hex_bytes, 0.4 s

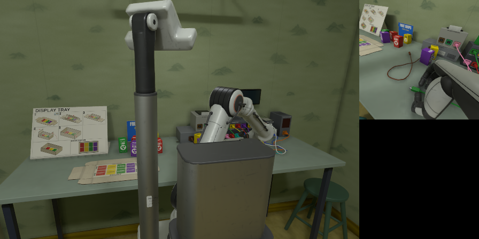R 242 566 1102, -40 90 -15, -44 -4 90, 10, tips 24 44 154, 25 89 157, 9 62 105, -14 57 94, -31 55 84. Base. Camera 1391, 0 27 96, 100 -1 0

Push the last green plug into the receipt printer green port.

7DA802853800800800ED27F88158038017F3800800800800800800800800800800800800800
